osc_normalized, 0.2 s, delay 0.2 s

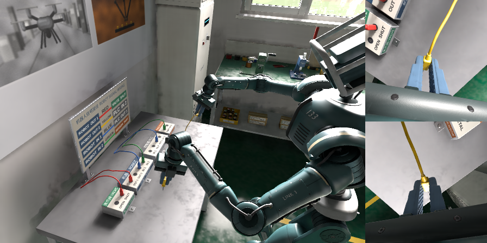R 573 -272 945, 26 -2 -97, 91 -33 25, 12. L 573 250 944, 25 1 -97, -91 -33 -24, 12. Base. Camera 352 831 1624, 23 -80 -55, -95 -30 5

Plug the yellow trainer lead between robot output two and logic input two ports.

[0.105, 0.141, 0.032, 0.172, -0.103, -0.094, 1.00, 0.100, -0.048, 0.039, -0.172, -0.100, 0.095, 1.00, 0.000, 0.000, 0.000]
